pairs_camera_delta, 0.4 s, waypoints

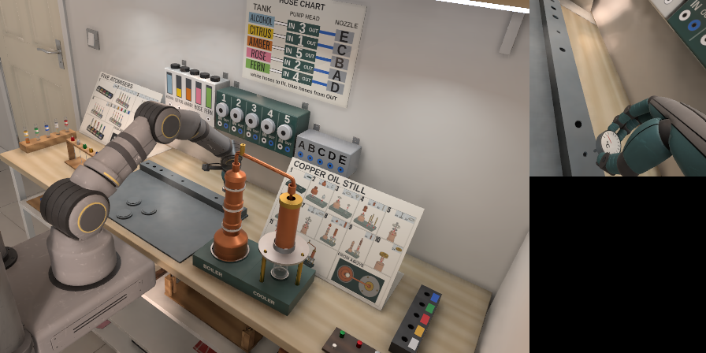R -130 38 1397, -9 87 49, 1 -49 87, 25, tips 13 20 104, 20 58 105, 5 58 105. Base. Camera 1590, 9 -87 -49

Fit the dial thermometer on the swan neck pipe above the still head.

position x=+18 y=-94 z=-94 rotation rx=+0.1 ry=-0.4 rz=-0.3 grip=-15 thumb thumb_x=+1 thumb_y=+11 thumb_z=-3 index index_x=-1 index_y=-6 index_z=-1 middle middle_x=+0 middle_y=-6 middle_z=-2 | base forward=+0 left=+0 turn_left=+0.0
